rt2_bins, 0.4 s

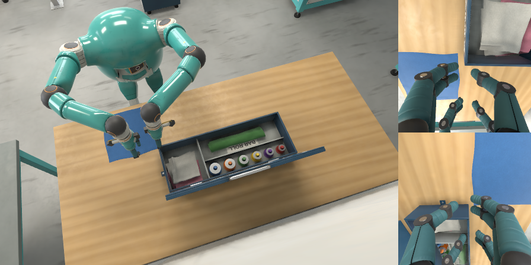R 608 -57 145, 4 6 -100, -100 0 -4, 22, tips 0 -21 146, 12 19 147, -12 18 147. L 597 41 145, 4 -6 -100, 100 -1 5, 22, tips 0 20 145, 12 -19 146, -12 -19 147. Base. Camera 1040 114 1180, -38 10 -92, 29 96 -2

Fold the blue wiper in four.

0 128 128 128 128 128 128 209 128 128 128 128 128 128 128 128 128 128 128 128 128 128 128 209 128 128 128 128 128 128 128 128 128 114 113 128
